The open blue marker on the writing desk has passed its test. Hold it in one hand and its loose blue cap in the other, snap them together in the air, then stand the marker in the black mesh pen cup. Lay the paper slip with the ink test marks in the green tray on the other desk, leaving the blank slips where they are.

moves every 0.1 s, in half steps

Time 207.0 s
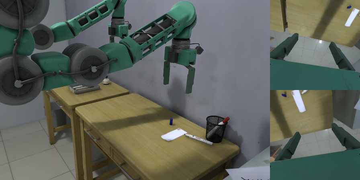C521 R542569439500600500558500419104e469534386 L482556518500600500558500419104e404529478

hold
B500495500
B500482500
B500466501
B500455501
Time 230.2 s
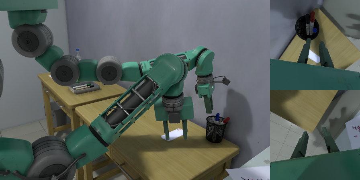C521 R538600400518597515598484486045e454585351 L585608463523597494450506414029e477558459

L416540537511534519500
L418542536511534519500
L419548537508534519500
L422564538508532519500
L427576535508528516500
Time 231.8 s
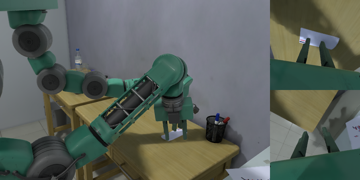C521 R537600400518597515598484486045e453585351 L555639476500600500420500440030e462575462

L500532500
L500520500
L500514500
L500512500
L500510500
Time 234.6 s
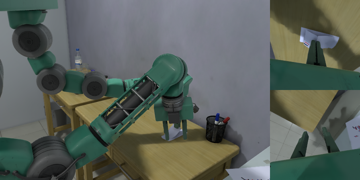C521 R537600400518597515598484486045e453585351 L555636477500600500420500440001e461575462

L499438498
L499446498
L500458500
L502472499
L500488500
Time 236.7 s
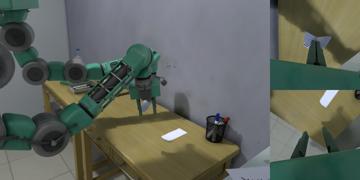C521 R517600443516597517599484500045e439585387 L524623521500600500429500430001e431569497

B479564540
B481568542
B483571542
B484573544
B485573544
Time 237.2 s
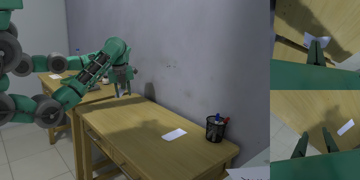C521 R488600495513597519597484516045e423585423 L482623573500600500441500419001e398569532

B485574544
B485573543
B485571543
B486567541
B487565539
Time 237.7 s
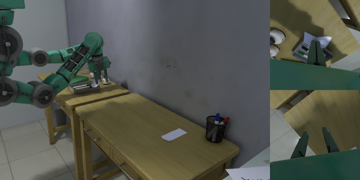C521 R455600542510597521594484531045e402585460 L437623618500600500455500411001e360569563

B488562537
B489557534
B490552531
B491546528
B493540524
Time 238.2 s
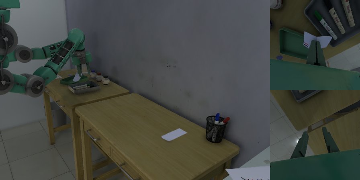C521 R425600574507597522589484542045e382585486 L398623647500600500466500406001e328569584

B494535521
B495528517
B496521513
B498514508
hold
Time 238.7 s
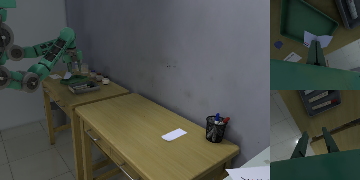C521 R410600587506597523587484547045e372585498 L379623659500600500471500404001e312569592

hold
hold
hold
hold
hold
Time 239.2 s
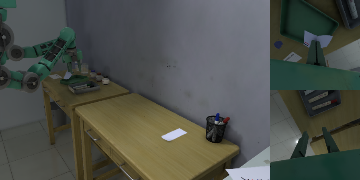C521 R410600587506597523587484547045e372585498 L378623659500600500472500404001e312569592

hold
hold
L507508507
L515520519
L527532533
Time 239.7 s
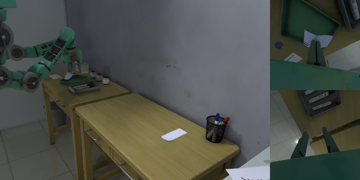C521 R410600587506597523587484547045e372585498 L380625660500600500472500404001e314568593

L535542542
L532548537
L522552526
L510554515
L503554505502500499524
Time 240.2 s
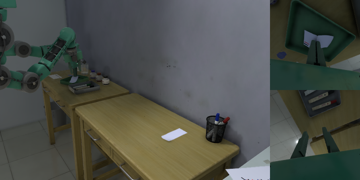C521 R410600587506597523587484547045e371585498 L386637668500600500472500404001e320565601

L501542502
L501530502
L501514502
hold
hold
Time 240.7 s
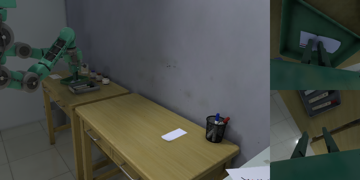C521 R410600587506597523587484547045e372585498 L386643668500600500472500404022e321567601

hold
hold
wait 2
L500488500
L500474500500500500540
L501454502500500500540
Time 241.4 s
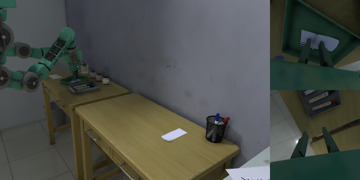C521 R410600587506597523587484547045e372585498 L386641668500600501472501404026e320567601

L500440500498500501540
L500424500500500500540
L500418500500500500540
Re500502500 L499424498498500501540e501466502
L500434500498500501500e502466503
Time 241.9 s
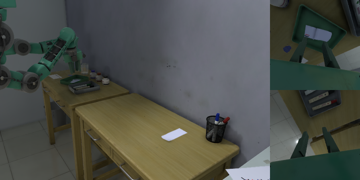C521 R410600587506597523587484547045e372585498 L386621668500600500472500404051e320562600

Re500502500 L501454502e501476502
L500472500e501488502
L499488498e500494500
Re500500500 Le500496500
hold
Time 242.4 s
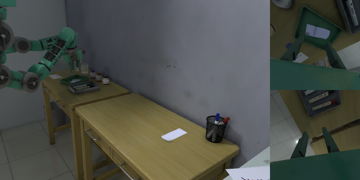C521 R410600587506597523587484547045e372585498 L386616668500600500472500404070e320558600

hold
hold
hold
hold
hold
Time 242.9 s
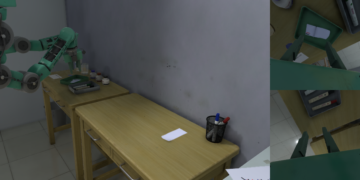C521 R410600587506597523587484547045e372585498 L386616668500600500472500404070e320558601

hold
hold
hold
hold
hold
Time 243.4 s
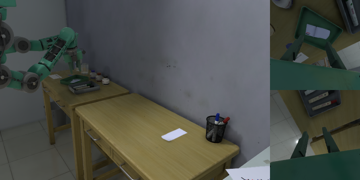C521 R410600587506597523587484547045e372585498 L386616668500600500472500404070e320558601

done
